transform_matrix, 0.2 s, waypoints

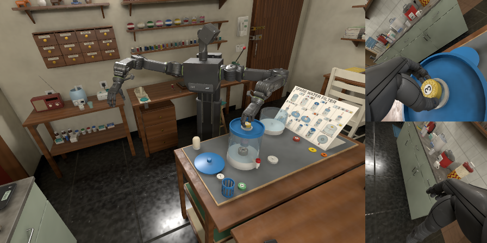R 611 -354 1133, 1 0 -100, 100 0 1, 81, tips 13 -10 103, 18 89 104, 3 90 105, -11 90 102, -24 88 86. L 473 375 1029, 1 1 -100, -88 48 0, 35, tips 13 -14 104, 20 -61 105, 6 -62 105, -9 -36 47, -18 -35 42. Base. Camera 1368 412 1570, -78 -36 -52, -39 92 -7
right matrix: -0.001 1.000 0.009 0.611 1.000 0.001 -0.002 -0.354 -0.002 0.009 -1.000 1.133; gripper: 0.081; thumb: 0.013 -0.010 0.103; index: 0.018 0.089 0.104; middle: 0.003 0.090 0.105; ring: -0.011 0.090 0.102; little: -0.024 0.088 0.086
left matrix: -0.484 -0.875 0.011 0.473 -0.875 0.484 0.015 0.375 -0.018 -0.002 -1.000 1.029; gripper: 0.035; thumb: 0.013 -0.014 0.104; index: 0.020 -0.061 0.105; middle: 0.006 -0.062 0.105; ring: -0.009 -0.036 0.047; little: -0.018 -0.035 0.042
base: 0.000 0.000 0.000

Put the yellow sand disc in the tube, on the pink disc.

right matrix: -0.001 1.000 0.010 0.611 1.000 0.001 -0.001 -0.354 -0.001 0.010 -1.000 1.133
left matrix: -0.484 -0.875 0.010 0.473 -0.875 0.484 0.013 0.375 -0.016 -0.002 -1.000 1.029; gripper: 0.020; thumb: 0.014 -0.025 0.103; index: 0.020 -0.056 0.105; middle: 0.006 -0.057 0.104; little: -0.018 -0.034 0.043
